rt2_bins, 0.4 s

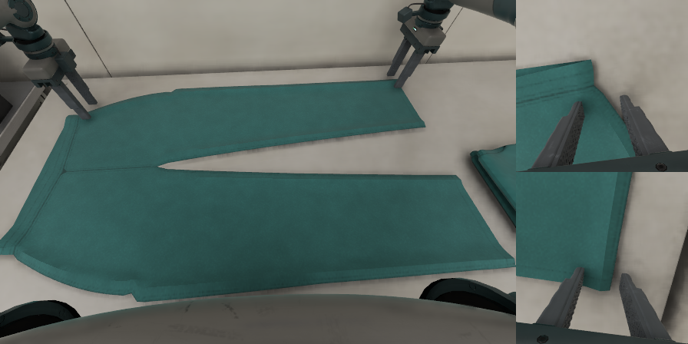R 766 -486 24, 0 0 -100, 100 3 0, 50. L 671 470 25, 0 0 -100, 100 3 0, 51. Base. Head -3 57. Camera 126 -3 493, 54 -3 -84, -5 -100 0

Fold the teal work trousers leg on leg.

0 128 128 124 128 128 128 155 128 128 124 128 128 128 153 128 128 128 128 128
